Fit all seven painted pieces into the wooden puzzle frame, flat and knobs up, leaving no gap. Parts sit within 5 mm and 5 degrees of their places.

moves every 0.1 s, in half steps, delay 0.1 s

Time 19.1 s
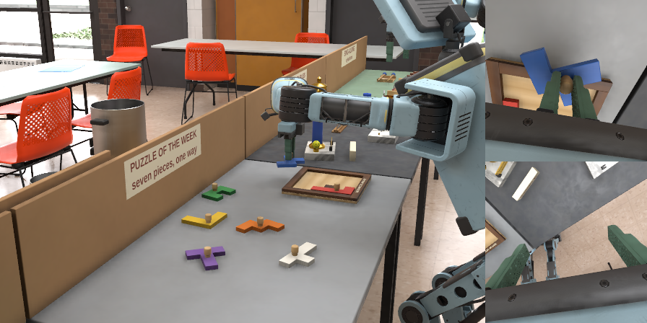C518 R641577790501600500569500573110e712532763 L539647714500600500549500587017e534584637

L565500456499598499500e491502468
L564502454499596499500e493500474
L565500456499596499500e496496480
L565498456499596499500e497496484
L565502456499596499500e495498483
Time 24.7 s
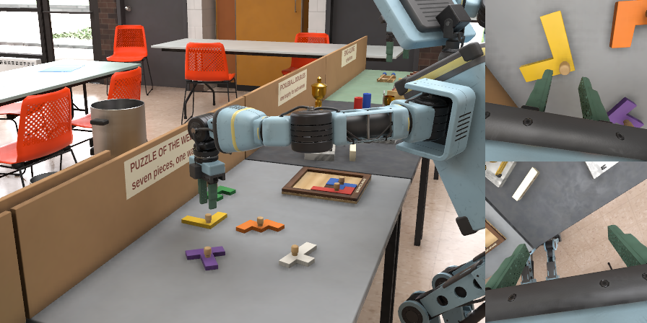C518 R641577790501600500569500573110e712532764 L473650621500600500556500417038e537587579

hold
L501518501
L503536503
L500544503
L499542501
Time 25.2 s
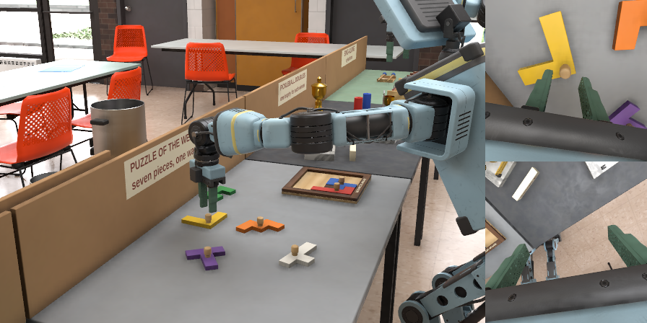C518 R642577790501600500569500573110e712532764 L473654622500600500556500417038e537589579

L500532500
L501520501
L500512500
L500506500
hold
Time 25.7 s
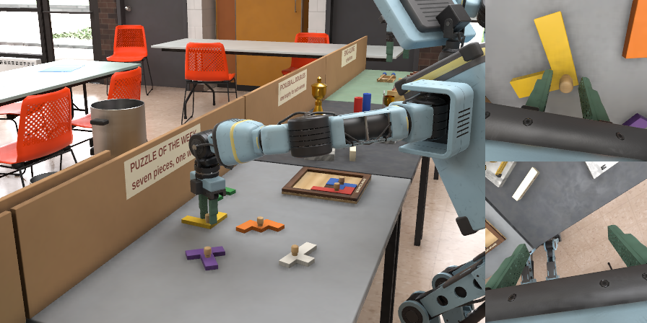C518 R641577790501600500569500573110e712532763 L473662622500600500556500417038e536591580

hold
L500500500500500500462
hold
hold
hold
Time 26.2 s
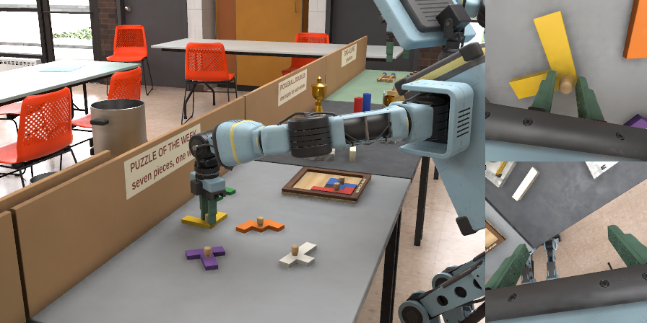C518 R641577790501600500569500573110e712532763 L473662622500600500556500417021e536591580

hold
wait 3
L500480500
L505458503500498500500
L526440517500490500500
L552436534500480500500
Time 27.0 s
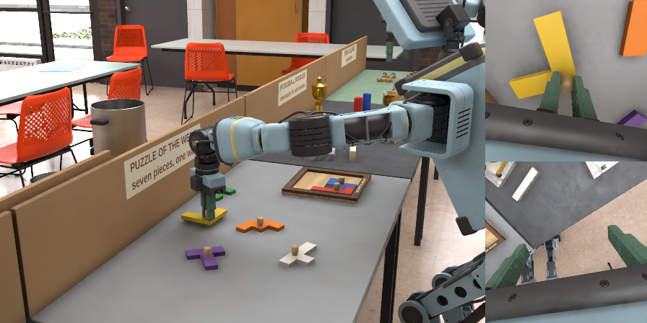C518 R641577790501600500569500573110e712532763 L474658623500600500557500418017e537590579

L577450554500470500500e512480474
L595472565501462499500
L602488573501460499500
L603496572500460497500
L605500573500458497500
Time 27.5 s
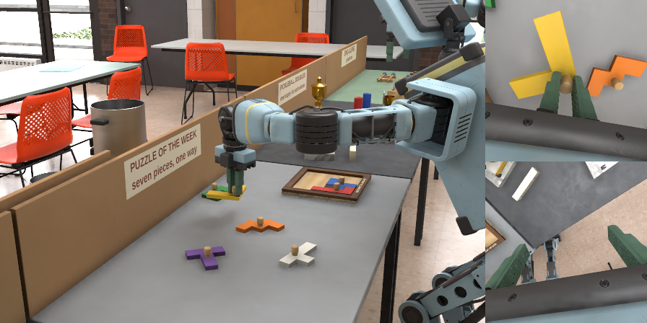C518 R642577790501600500569500573110e712532764 L494647637499600500578501437017e539586574

L606500575501458499500e489494523
L606500575500458500500e485490534
L605500573499458499500e482492546
L605502573500458497500e479494558
L605502573501458499500e480494568
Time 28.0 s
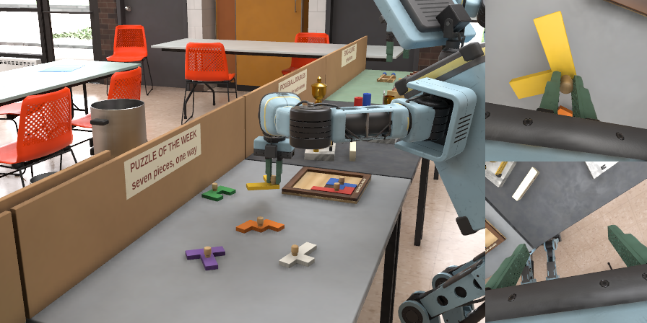C518 R642577790501600500569500573110e712531763 L522646657499600500596501472017e536585582

L605500573501458499500e481494578
L605498573501458499500e483490587
L603500572499458499500
L603500572500458500500
L603502572501458499500
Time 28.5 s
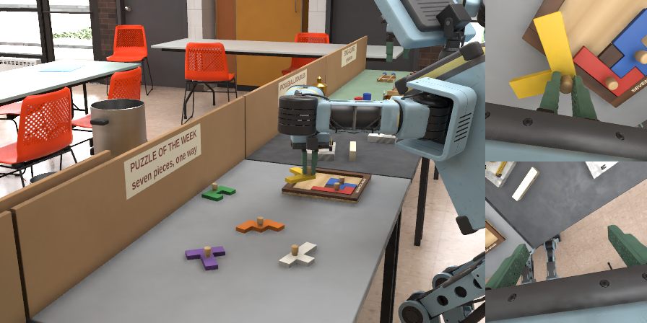C518 R641577790501600500569500573110e712531764 L551646678500600500599500510017e530583604

L603500572501458499500e509492612
L603500572500458500500e519492622
L600500571500458500500e529498621
L594502567501462499500e533498604
L582506556501468499500
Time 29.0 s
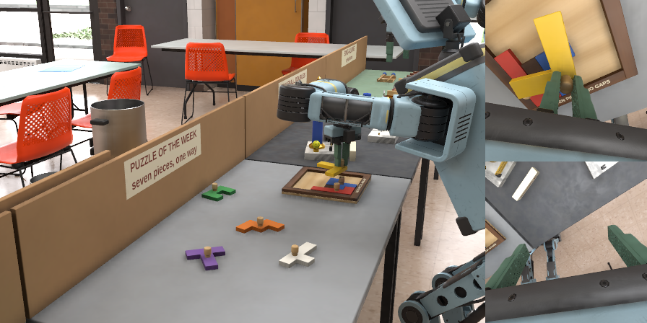C518 R642577790501600500569500573110e712532763 L579647698500600499588501547017e534582636

L558506542501476499500
L537508526500484500500
L518502514
L505500503500498500500
hold
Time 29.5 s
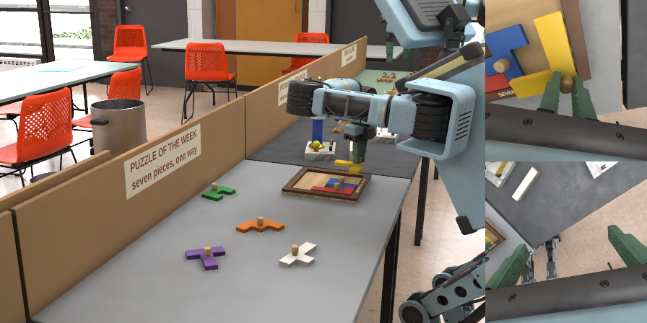C518 R641577790501600500569500573110e712531764 L593648708500600500577500564017e541583652

hold
hold
L500512500
L500524500
L497532500
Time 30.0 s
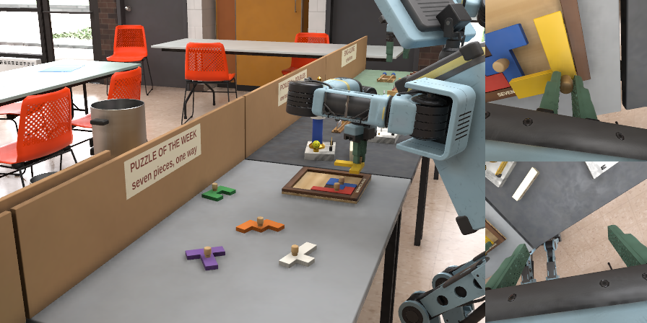C518 R642577790501600500569500573110e712531764 L593649708500600500577500564017e540584652

L497532500
L500526500
L500518500
L500516500
L500514500
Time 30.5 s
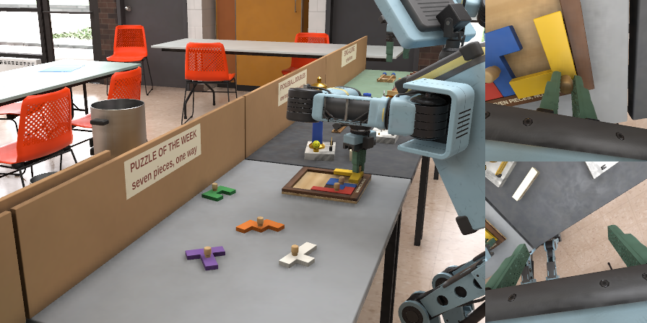C518 R641577790501600500569500573110e712531764 L593657708500600500577500564017e541588653

L500512500
L500508500
L500504500
L500502500
hold
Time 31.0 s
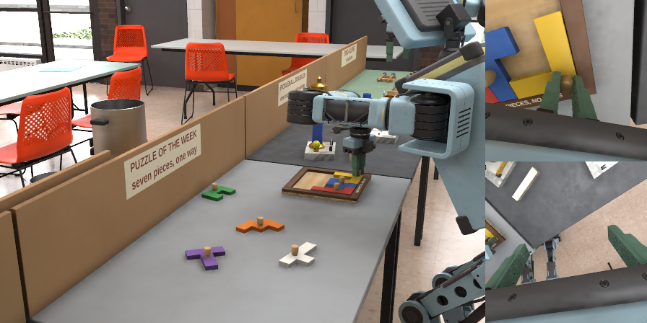C518 R641577790501600500569500573110e712531764 L593659708500600500577500564017e541590653

hold
L500500500500498500510
hold
L500500500500500500500
hold
L501490499e499490499
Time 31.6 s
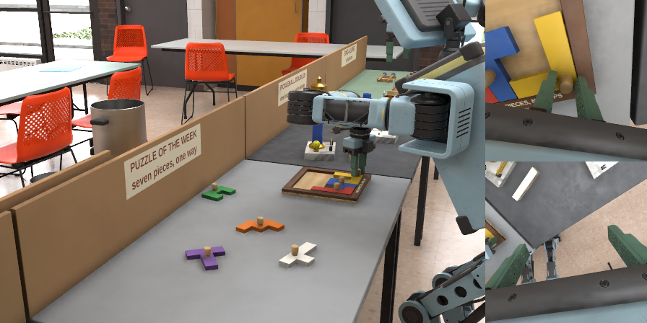C518 R641577790501600500569500573110e712531764 L593659708500600500577500564027e541590653

L500470500e499476499
L487454485500500500511e487468479
L465452454500498500500e470470441
L445460423500496500500e460478410
L432476405500494500500e456484381
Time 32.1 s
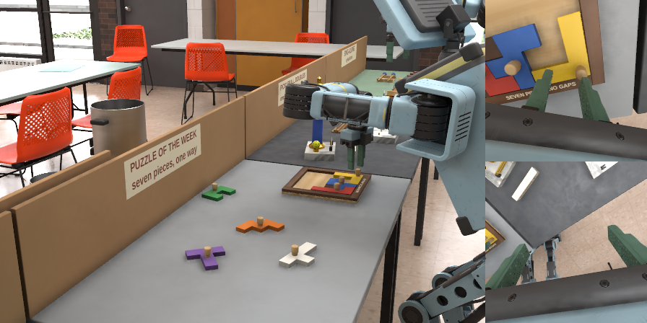C518 R642576790500600500569500573110e712532764 L588650701500600500576500565038e538585647

L429492395499494499500e463494365
L429496395500494500500e476500361
L432502392499494501500e488504356
L435502390499494501500e503506353
L435498390500494500500
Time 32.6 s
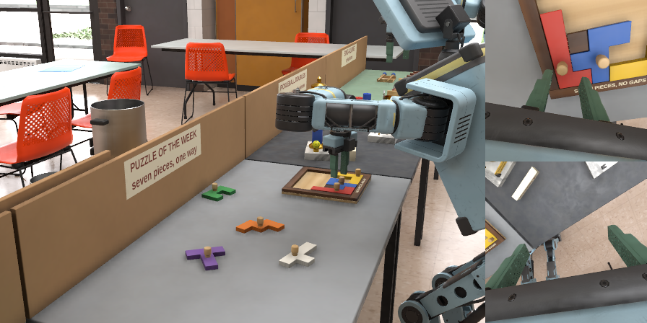C518 R641577790501600500569500573110e712532764 L569648672500600500572500569038e530583610

L438502387499492499500
L439500389499492501500
L440500387499494501500
L443500385499494501500
L445500383499494501500
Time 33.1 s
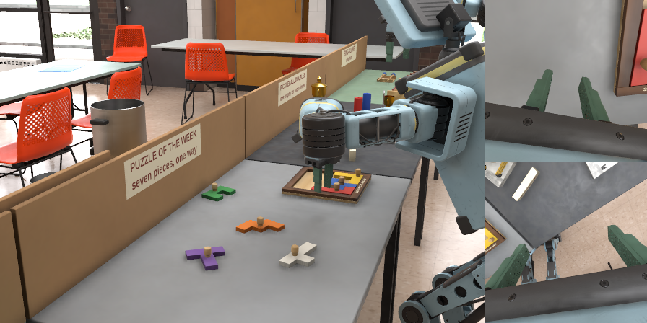C518 R641577790501600500569500573110e712531764 L553648641500600501568499574038e542587568

L448500383499494501500e602524394
L449500382500494500500e606528409
L452500382500492500500e604522424
L454500381499492501500e597516441
L455502380497494500500e585516457
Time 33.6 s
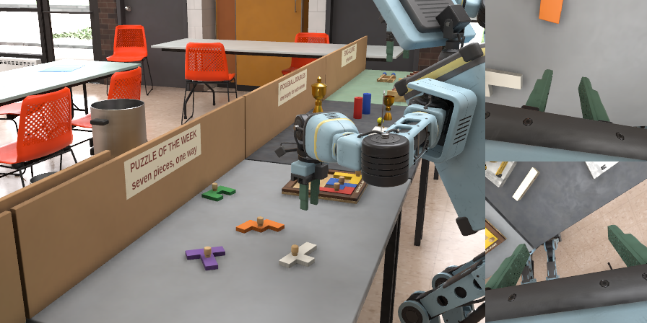C518 R641576790500600500569500573110e712532763 L540648609500600501563499578038e571593540

L458502380497494500500e577514467
L462506384499494501500e565504474
L467510393499496501500e552500483
L473510415499496501500e536504489
L481508442e522504494
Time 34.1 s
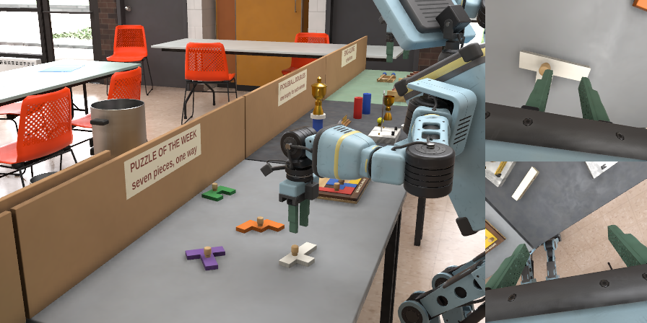C518 R642577790501600500569500573110e712532764 L530649578500600500559500581038e591596532

L491508468500498500500
L497504487
hold
hold
hold
L499516501
